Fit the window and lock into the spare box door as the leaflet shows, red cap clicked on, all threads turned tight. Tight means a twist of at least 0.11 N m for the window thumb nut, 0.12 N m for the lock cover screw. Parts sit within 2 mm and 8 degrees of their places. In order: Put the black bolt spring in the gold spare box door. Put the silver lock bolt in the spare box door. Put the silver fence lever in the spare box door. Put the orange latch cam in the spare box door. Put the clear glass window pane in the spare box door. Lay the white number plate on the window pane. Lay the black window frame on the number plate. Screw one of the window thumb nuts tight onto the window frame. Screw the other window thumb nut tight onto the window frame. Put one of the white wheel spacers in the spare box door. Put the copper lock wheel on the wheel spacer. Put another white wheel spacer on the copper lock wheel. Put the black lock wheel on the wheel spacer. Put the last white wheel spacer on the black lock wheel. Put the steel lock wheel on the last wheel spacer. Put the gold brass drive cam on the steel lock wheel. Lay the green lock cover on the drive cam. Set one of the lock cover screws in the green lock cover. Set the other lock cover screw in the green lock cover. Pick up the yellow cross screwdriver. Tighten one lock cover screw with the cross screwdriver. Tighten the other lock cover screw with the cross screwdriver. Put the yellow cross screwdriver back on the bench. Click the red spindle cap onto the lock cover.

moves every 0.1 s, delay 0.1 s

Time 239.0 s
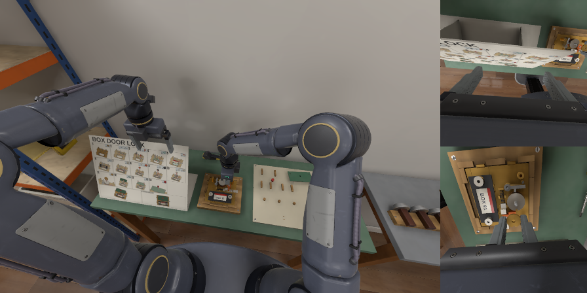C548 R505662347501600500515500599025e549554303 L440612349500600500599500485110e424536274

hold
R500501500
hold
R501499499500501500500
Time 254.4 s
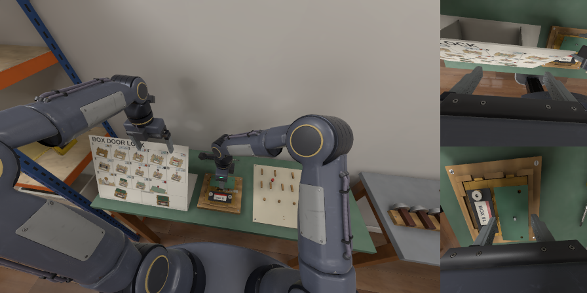C548 R503664348500600500516500599047e547556305 L440612349500600500599500485110e424536274

R536494499500500500472
R549498499
R557499498
R560499498
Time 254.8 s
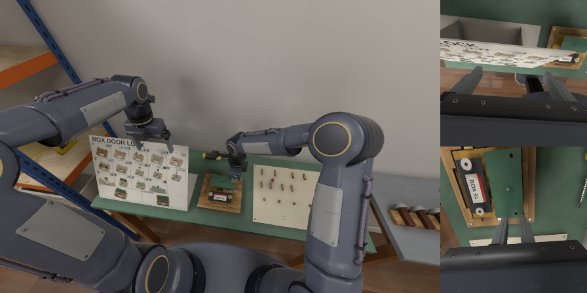C548 R521663347500600500516500599019e559553301 L440612349500600500599500485110e424536274

R559499498
R560500498
R560500498
R560499499
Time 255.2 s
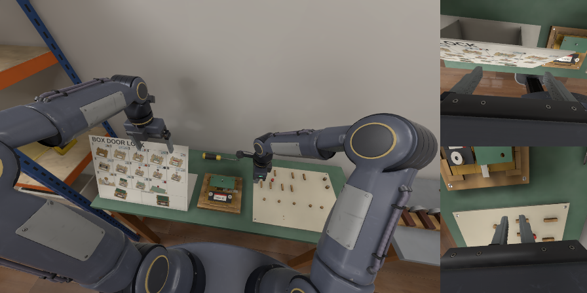C548 R545663347500600500516500599019e572551296 L440612349500600500599500485110e424536274

R559499499
R560499499
R558499499
R558499499
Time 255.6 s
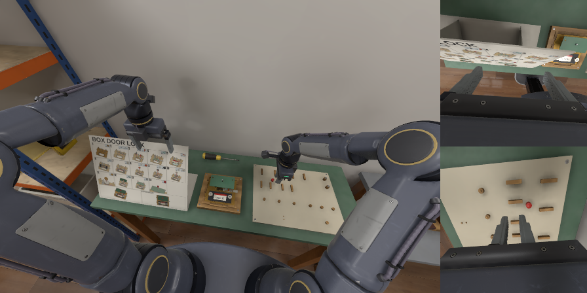C548 R566662347500600500516500599019e581551291 L440612349500600500599500485110e424536274

R559500498
R559500498
R559499498
R558499499
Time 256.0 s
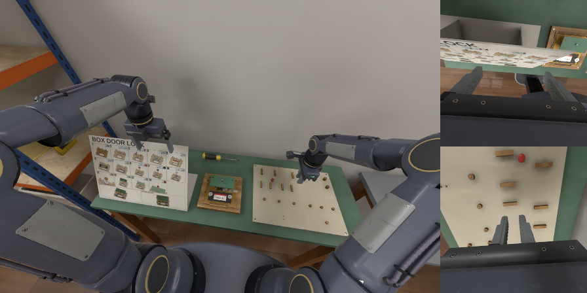C548 R593662346500600500516500599019e592554285 L440612349500600500599500485110e424536274

R559499499
R558500499
R556504498
R550512498
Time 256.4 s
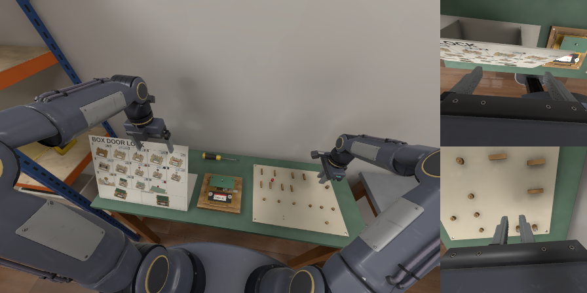C548 R615663346500600500516500599019e598557284 L440612349500600500599500485110e424536274

R536518499
R520521499
R506516499
hold
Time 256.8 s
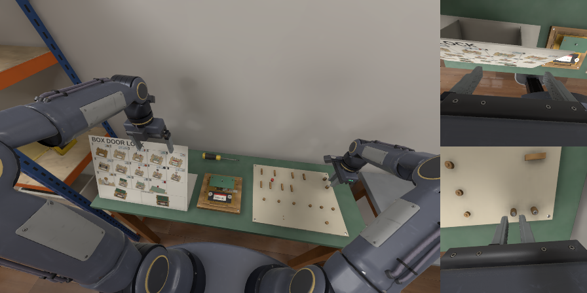C548 R627671345500600500516500599019e605565286 L440612349500600500599500485110e424536274

R499500499
hold
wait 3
R498499500
hold
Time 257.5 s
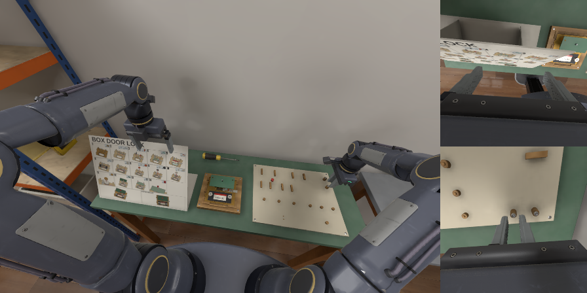C548 R627671345500600500516500599019e605565286 L440612349500600500599500485110e424536274

hold
hold
R499505499
R499510498
R499512498
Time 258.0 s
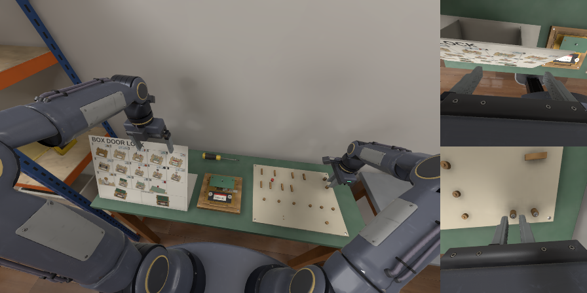C548 R627672346500600500516500599019e605566287 L440612349500600500599500485110e424536274

R500509499
R500505499
hold
hold
